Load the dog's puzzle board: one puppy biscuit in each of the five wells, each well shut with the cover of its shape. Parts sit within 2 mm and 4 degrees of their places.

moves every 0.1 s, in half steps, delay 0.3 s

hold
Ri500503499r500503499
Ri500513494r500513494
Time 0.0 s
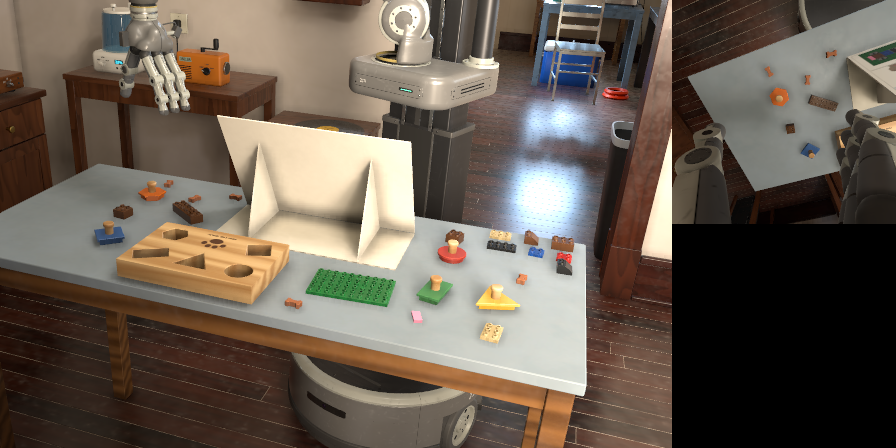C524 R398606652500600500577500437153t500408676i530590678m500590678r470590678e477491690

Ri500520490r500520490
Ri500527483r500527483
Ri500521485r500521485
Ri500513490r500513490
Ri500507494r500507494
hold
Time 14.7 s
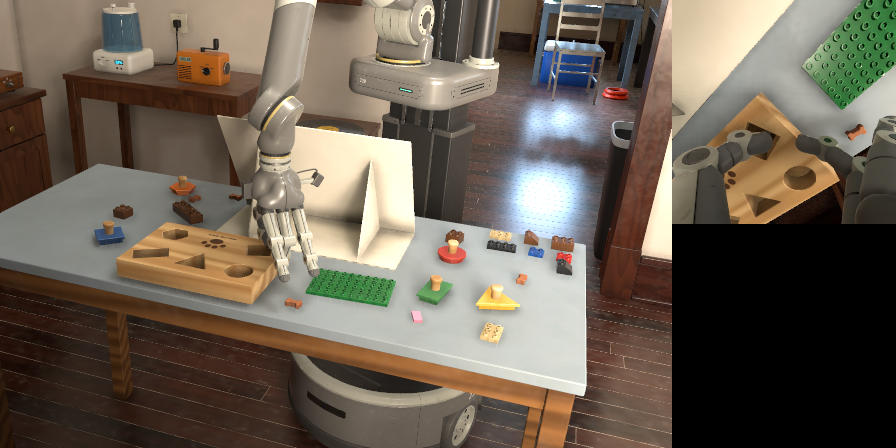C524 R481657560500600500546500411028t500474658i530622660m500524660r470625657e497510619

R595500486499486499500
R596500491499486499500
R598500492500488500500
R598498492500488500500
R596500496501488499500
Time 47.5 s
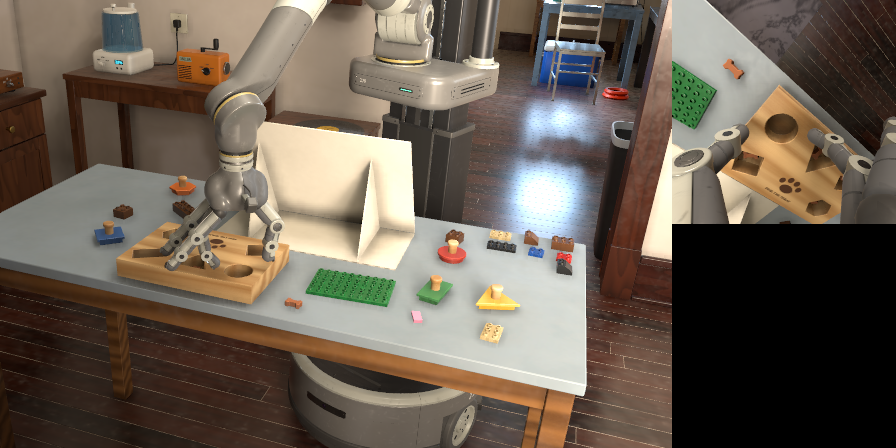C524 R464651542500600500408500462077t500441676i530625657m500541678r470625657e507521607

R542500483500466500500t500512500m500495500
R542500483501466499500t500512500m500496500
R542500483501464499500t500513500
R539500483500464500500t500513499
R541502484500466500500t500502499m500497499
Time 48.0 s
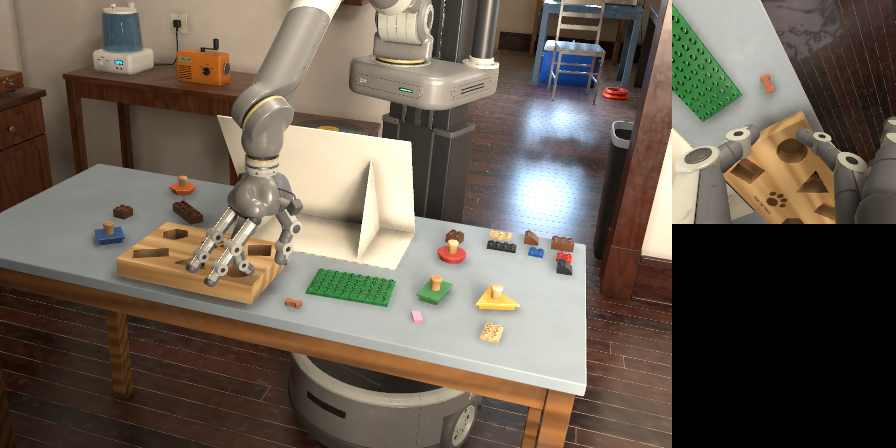C524 R476651537500600500426500432047t500457676i530625657m500527678r470625657e510520606

R541506484499466499500t500508497i500497503m500486495r500497502
R535510484500470500500t500505500i500500499m500501500r500500499
R528510488500476500500t500504500m500504501r500501499
R518508493500486500500t500503501i500501499
R507504499500494500500t500504499i500502498m500493498r500499502
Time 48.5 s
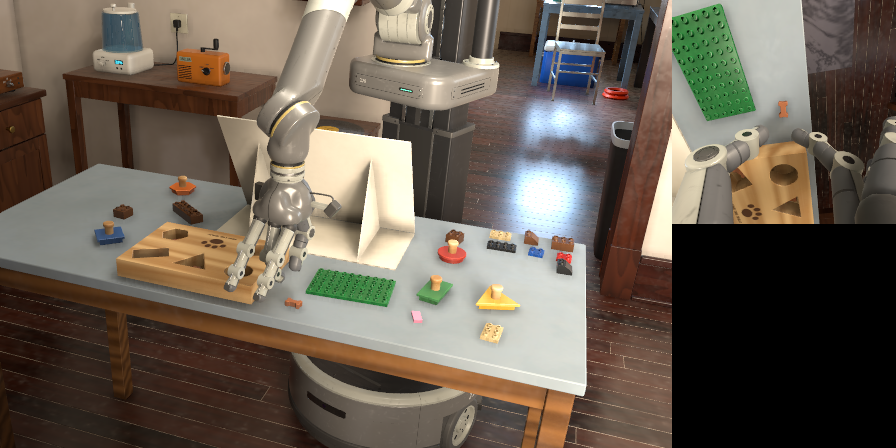C524 R487652533500600500453500412025t500469675i530624658m500518676r470623659e513520605

Rt500500501i500504497m500501501r500500501
Rt500501500i500505496
Ri500504496
Ri500501499r500501499
Ri500502498m500501500
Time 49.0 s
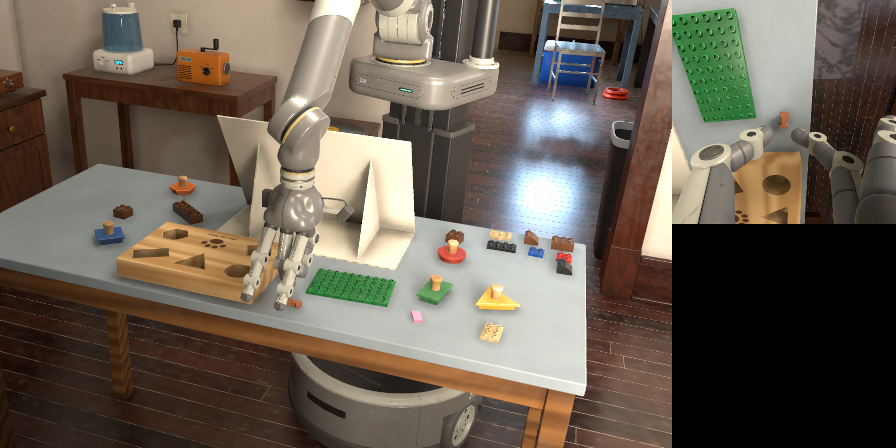C524 R490654531500600500462500407025t500473676i530622659m500521677r470624658e515522603

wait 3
R500502500
R500508500
R499520499500502500500
R499530499500504500500
R500538500500504500500
R500540500
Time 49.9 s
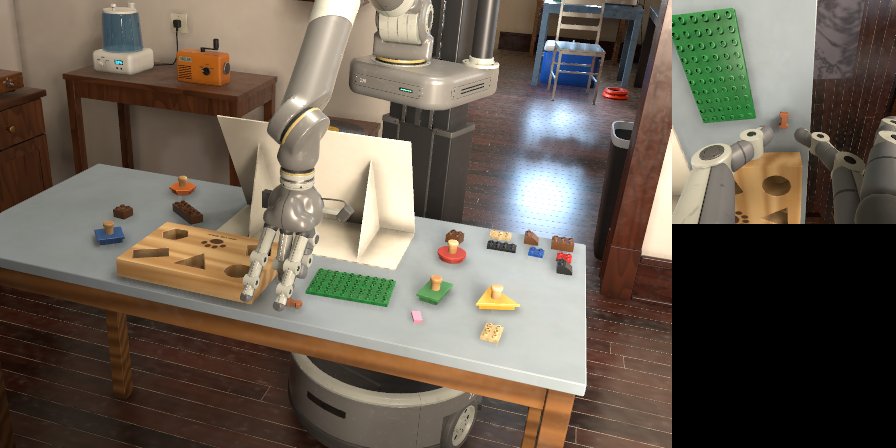C524 R490654531500600500462500408028t500473676i530623659m500524678r470624657e514522603

R499534501
R499522499
R500510500
hold
hold
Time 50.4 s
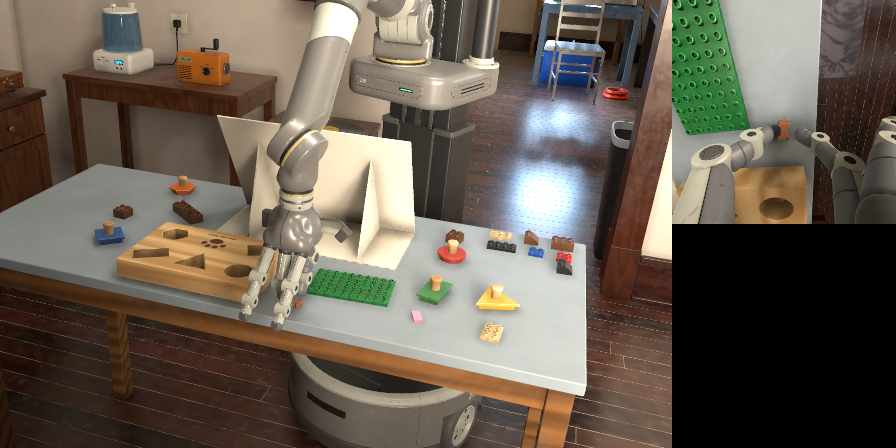C524 R490664531500600500460500409028t500473675i530623659m500524678r470624657e514529601

R500502500
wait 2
Rt500504500i500502498m500495500
hold
Rm500495500
Rt500504500m500495500
Rm500495500
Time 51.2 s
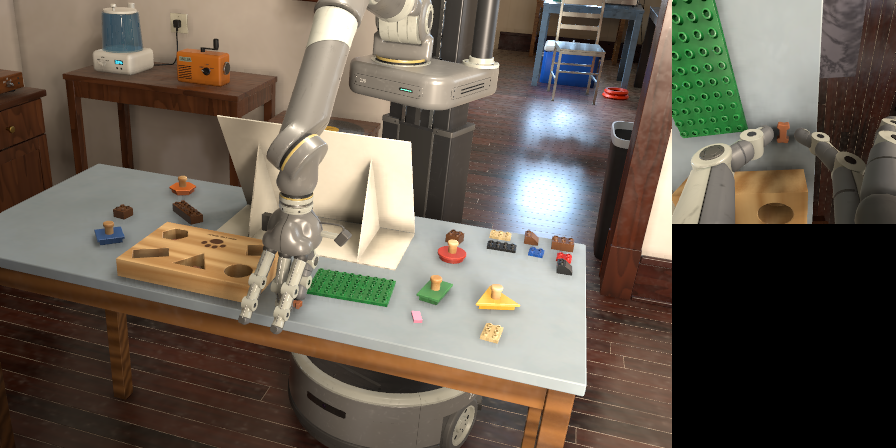C524 R490665531500600500459500409028t500474675i530623659m500524678r470624657e514530601

Rt500504500m500495500
Rt500504500m500495500
Rt500501500i500502498m500498499r500499501
R497500503i500500499m500497499r500496503
R492492506i500499501r500494505
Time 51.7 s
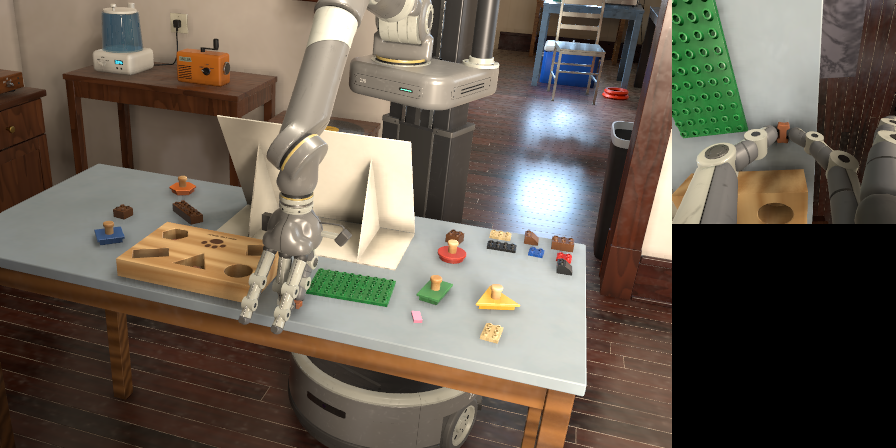C524 R490665531500600500460500409015t500479676i530622659m500517678r470624657e514530601

R475474512r500494505
R454450522t500502499i500501499m500497499r500496504
R434442533
R420448539500498500500
R420470539i500498501r500501499
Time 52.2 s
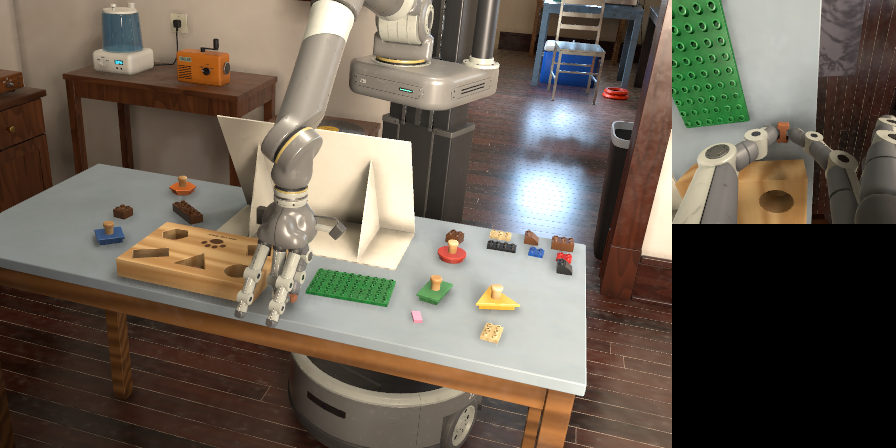C524 R486661533500600500460500409014t500479676i530620661m500516678r470618662e512528602

R427494535
R445512527501498499500i500496503r500502498
R470514516
R489510506
hold
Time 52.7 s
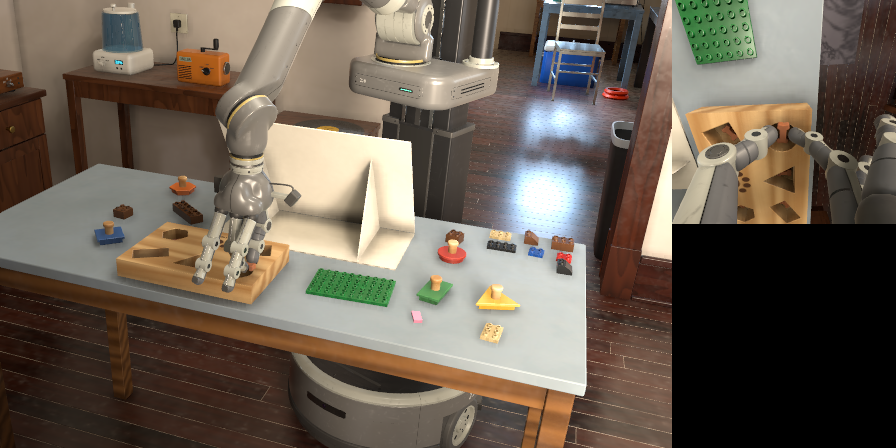C524 R466653543500600500461500408014t500479676i530617663m500516678r470616664e502520610

R499500501
hold
hold
R500498500t500501500m500498500r500502498
R500496500t500501500m500499500r500501500
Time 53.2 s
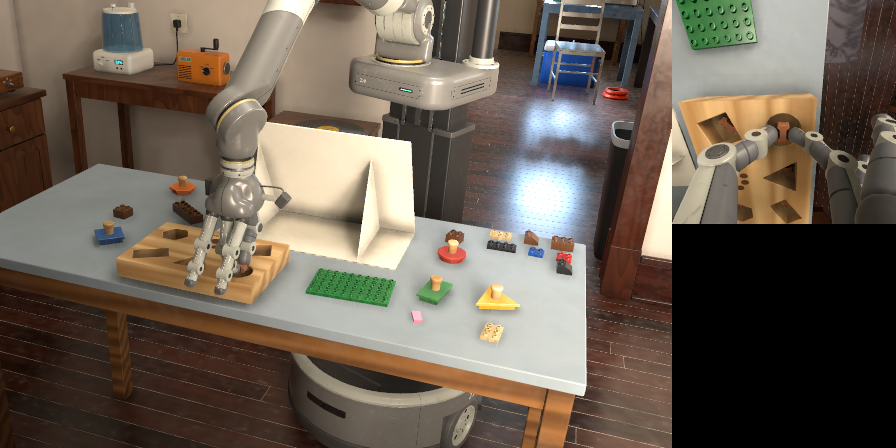C524 R463654544500600500461500408014t500479676i530615665m500516678r470615665e499522611

Rt500498500m500501500r500501499
Rt500497500m500503500
Rt500496500m500504500r500500501
Rt500495500i500503498m500507500r500502499
Rt500497500i500506495r500506495
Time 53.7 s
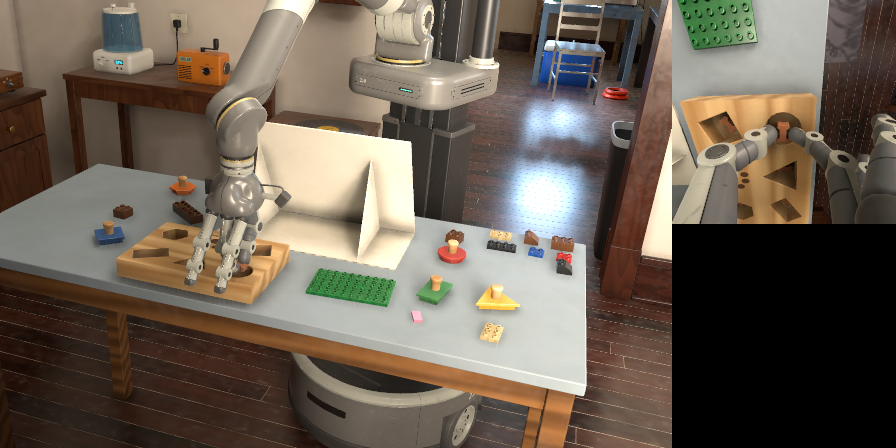C524 R463654544500600500461500408016t500478676i530615665m500517679r470614665e499521611

Ri500507495r500507494
R503498500t500496500i500506495m500505500r500507494
R507494499
R520492500i500502498r500503498
R544492501
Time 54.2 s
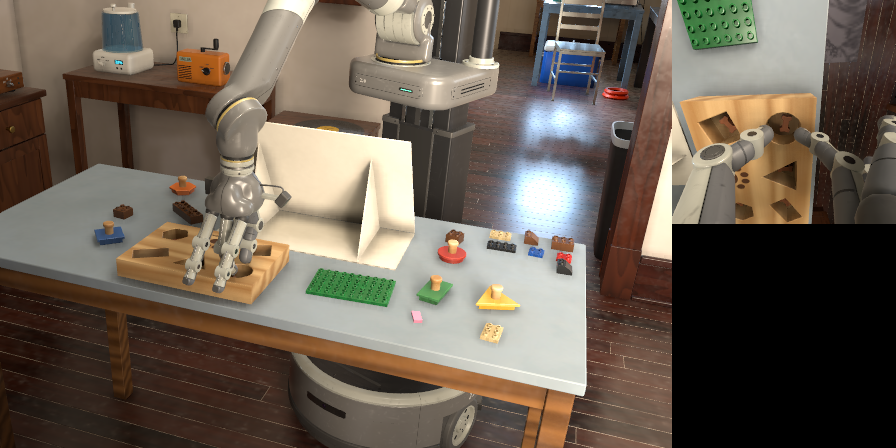C524 R463654544500600500461500408028t500474676i530621660m500524679r470621660e499521611

R568494502i500501499
R585496502500498500500
R593498502r500501499
R598500503500498500500
R600500503500498500500
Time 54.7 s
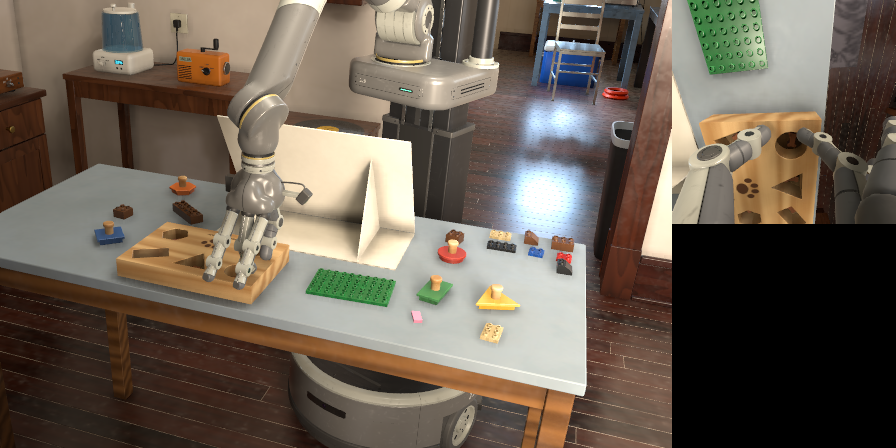C524 R475652545500600500461500408035t500470676i530624657m500528679r470624658e504517611

R599500502500498500500r500502498
R599500502
R598500503501498499500
R598500503
R599498502500498500500r500503497
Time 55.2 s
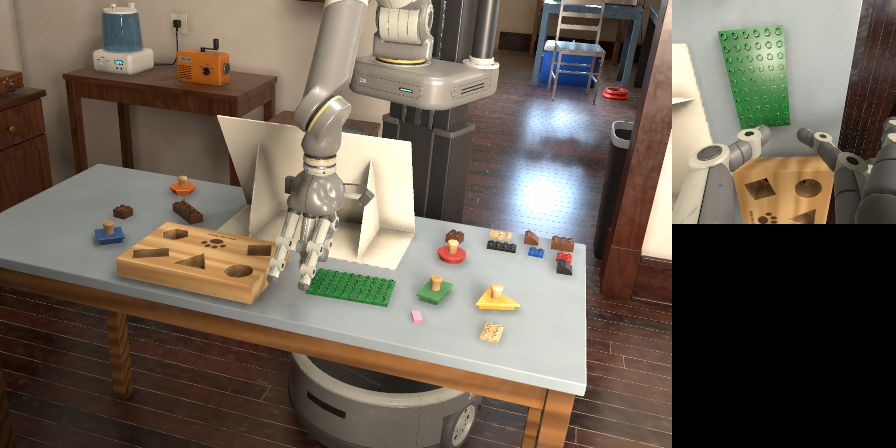C524 R502652545500600499463499407035t500470676i530625657m500528679r470623659e518509609

R600500503500496500500
R599500502
R596500502
R598500503500498500500
R593500502
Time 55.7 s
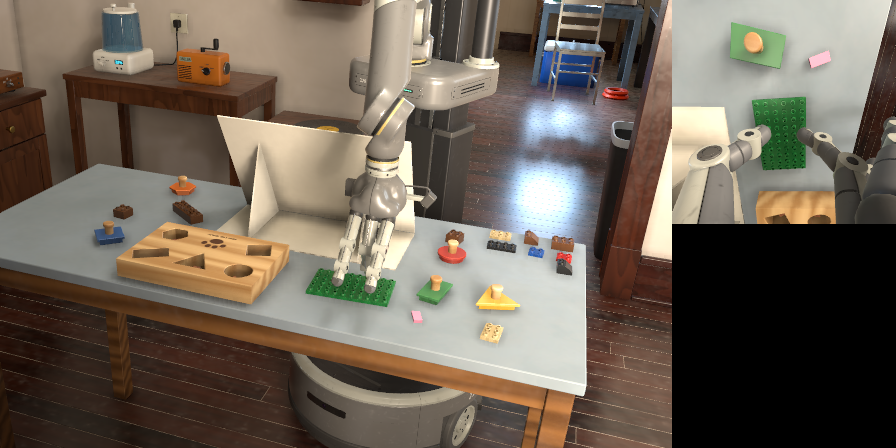C524 R530652546500600500465500406035t500470676i530625657m500528679r470623659e534506607

R579498502
R559500502
R535502501
R517504500501498499500
hold
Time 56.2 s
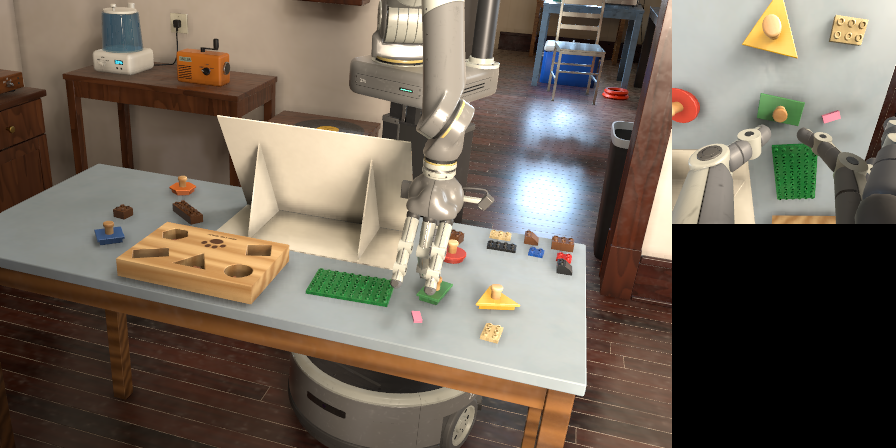C524 R553652546499600500466500406035t500470676i530625657m500528679r470622659e549505607

hold
hold
hold
hold
hold
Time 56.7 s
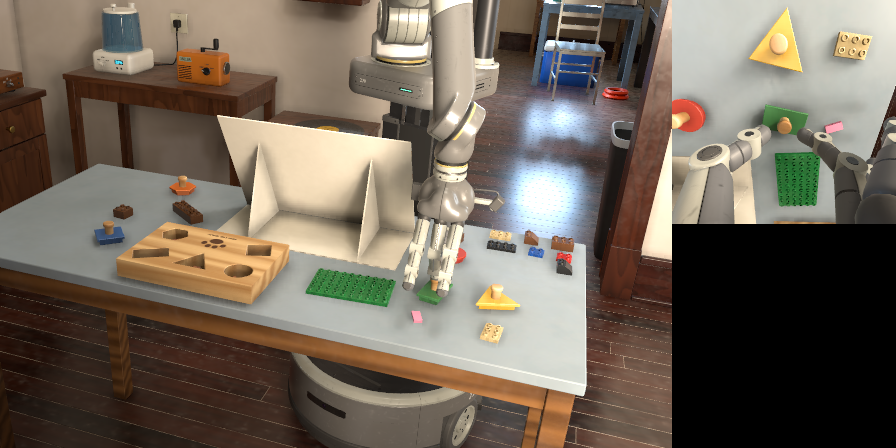C524 R558653546500600500467500406035t500470676i530625657m500528679r470622659e552506607

R500504500
R500510500
R499520499
R497530500
R497532500
R499526499
R500516500
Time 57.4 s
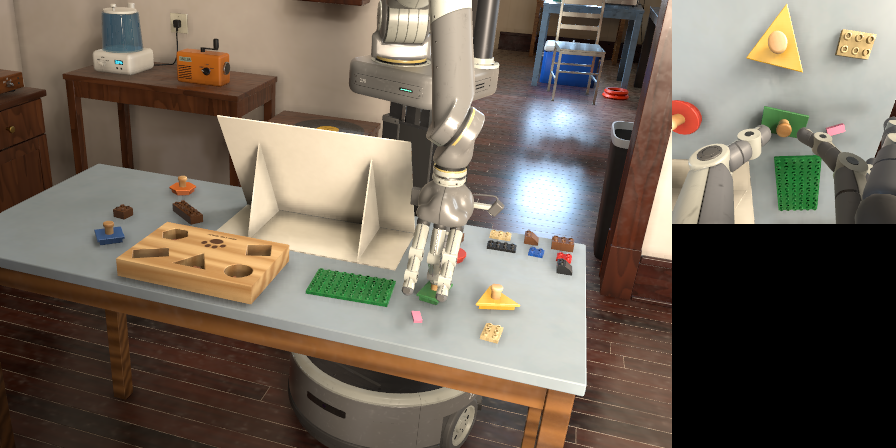C524 R558656546500600501467501406035t500470676i530625657m500528679r470622659e551507605

hold
R501500501
hold
hold
hold
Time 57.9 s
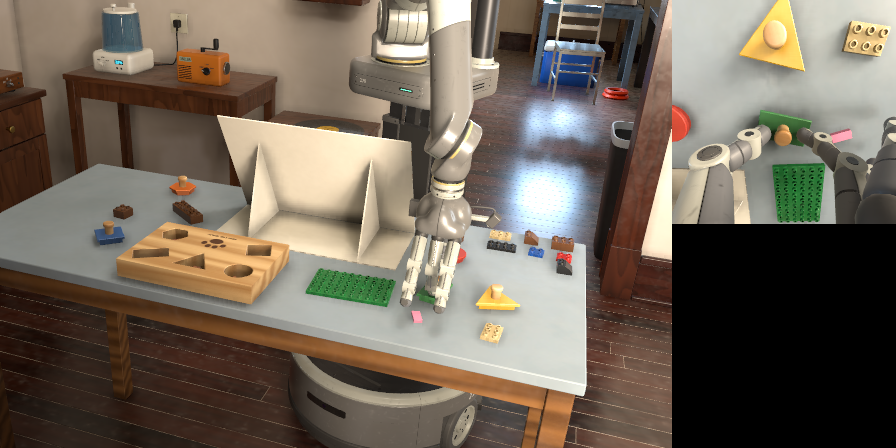C524 R557661546500600500467500406035t500470676i530625657m500528678r470622659e551511603

Rt500505500m500494500r500502498
hold
Rt500505500m500494500
Rt500505500m500494500
Rt500505500m500494500
Rt500505500m500494500
Rt500499500m500494500
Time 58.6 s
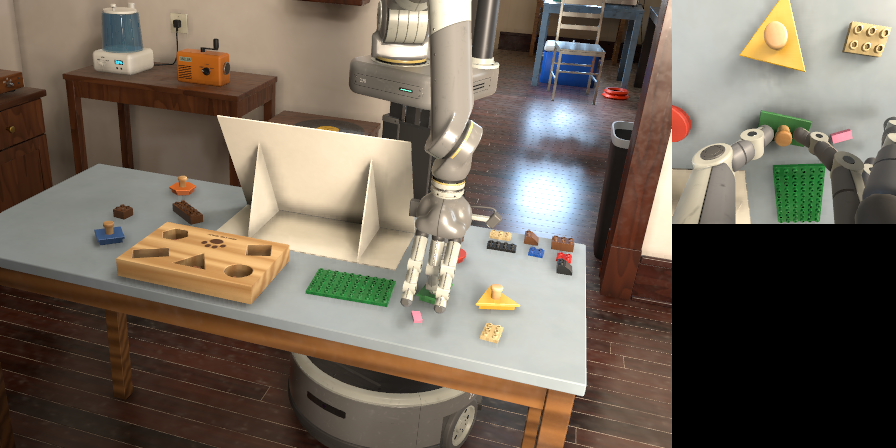C524 R558661546500600500467500406025t500474676i530625657m500522678r470621660e552511603

Rt500503499i500499501m500495498
Rt500505498i500493506m500493497r500499501
Rm500495497r500496503
R497496500t500506498i500492506m500494497r500495504
R490490502500502500500i500492506m500493498r500496503
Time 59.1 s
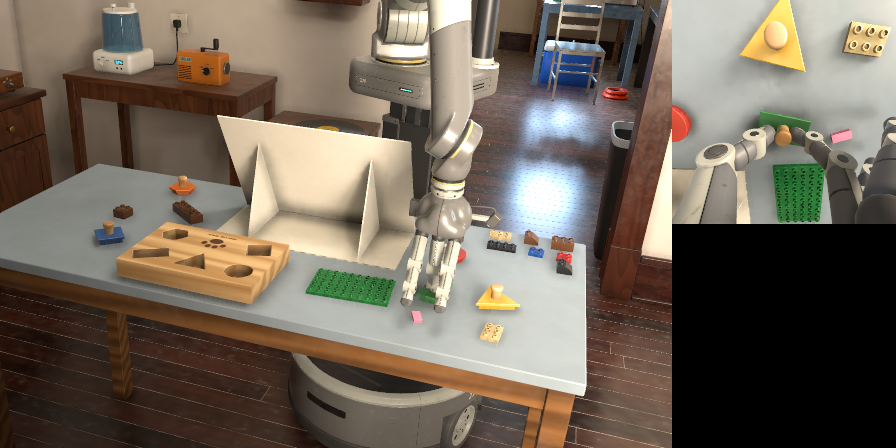C524 R558661546500600500467500406018t500476676i530624657m500517679r470621660e552511603

R475474503500506500500i500492506r500494504
R452454503500508500500i500492505
R429448506500512500500r500495504
R412456509500516500500i500496502r500494504
R405470508500516500500i500498501r500497502
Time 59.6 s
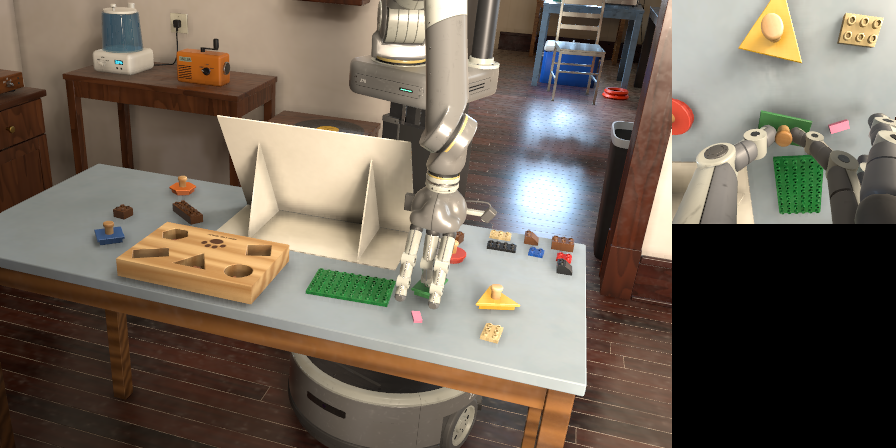C524 R554657546500600500464500407016t500478676i530611667m500517678r470613666e550509604

R402486508500516500500r500501499
R400498511500518500500i500499501r500500499
R400500511500518500500
R400500508500518500500t500505499r500497502
R400500508500518500500
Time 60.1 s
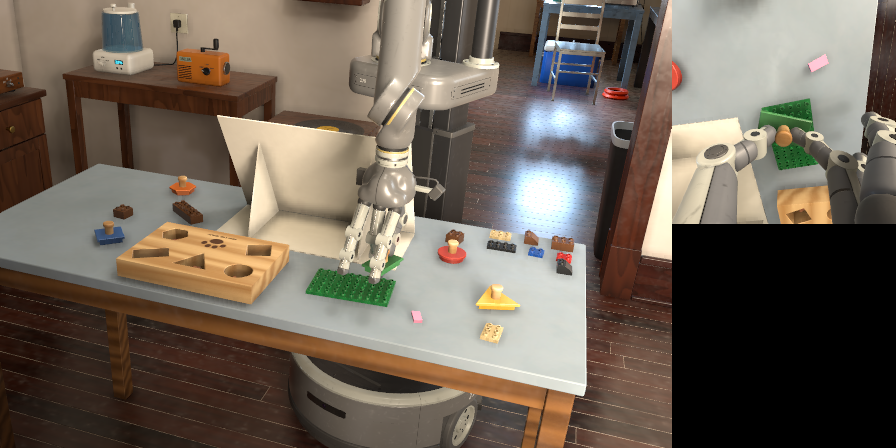C524 R529648549500600500451500413016t500478676i530606670m500517678r470609669e538502610

R401500509501516501500
R401498509500516500500
R400500511500518500500
R398500510499518501500
R400500508499518501500
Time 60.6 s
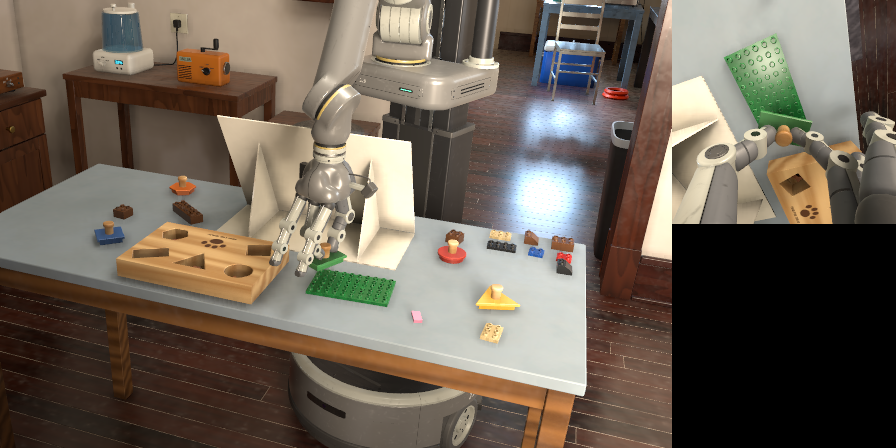C524 R501648551500600500437500422016t500478676i530606671m500517679r470607671e524503611

R401498509500518500500
R401500509500518500500
R400500508499516501500
R401500509499516501500
R400500511500518500500
